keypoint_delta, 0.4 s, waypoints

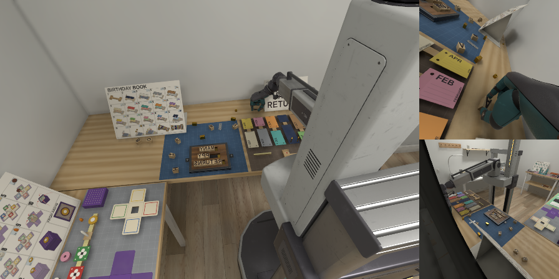R 222 823 1023, -1 100 0, -98 -1 20, 6, tips 15 31 121, 15 70 123, 6 35 84, -9 31 76, -18 32 68. Base. Camera 848, -6 72 69, 100 8 0

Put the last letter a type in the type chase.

R495480495494500501506500499t502518493i502483496m500498494r500499495l502499494 B500500500
